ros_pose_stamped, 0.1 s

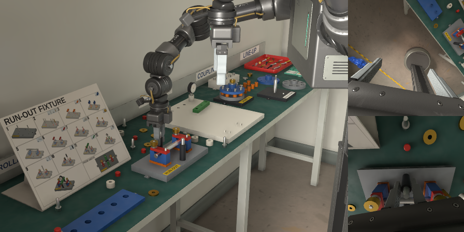R 574 -129 51, 0 0 -100, -37 -93 0, 25. L 400 330 442, 0 0 -100, 0 -100 0, 110. Base. Camera 486 1482 781, 2 -93 -37, -100 -2 0
right_pose: {position: {x: 0.5736, y: -0.1291, z: 0.0506}, orientation: {x: 0.982, y: -0.187, z: -0.001, w: 0.001}}
right_gripper: {position: 0.0249}
left_pose: {position: {x: 0.4001, y: 0.3299, z: 0.4418}, orientation: {x: -1.000, y: 0.000, z: 0.000, w: 0.000}}
left_gripper: {position: 0.1100}
base: {forward: 0.0000, left: 0.0000, turn_left: 0.000}

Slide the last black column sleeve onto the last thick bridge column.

right_pose: {position: {x: 0.5738, y: -0.1292, z: 0.0505}, orientation: {x: 0.982, y: -0.187, z: 0.000, w: 0.001}}
right_gripper: {position: 0.0337}
left_pose: {position: {x: 0.4002, y: 0.3300, z: 0.4418}, orientation: {x: -1.000, y: 0.000, z: 0.000, w: 0.000}}
